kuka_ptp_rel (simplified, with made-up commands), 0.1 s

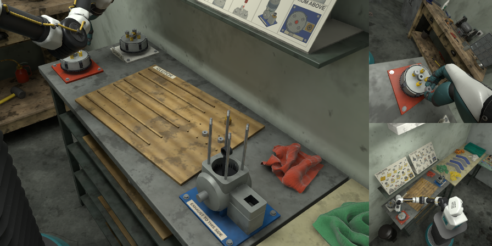R joints 33 37 71 67 -93 -65, 508 -417 120, 0 0 -100, 51 86 0, 10, tips 15 34 124, 23 59 125, 6 59 126, -10 43 56, -22 42 51. Torso joints 449. Base. Camera -883 -508 759, 77 -17 -61, -21 -98 0

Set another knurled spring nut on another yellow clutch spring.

PTP_REL {A1 1.76, A2 -1.54, A3 -1.75, A4 -1.07, A5 -2.61, A6 -3.72}
GRIP(0.0)
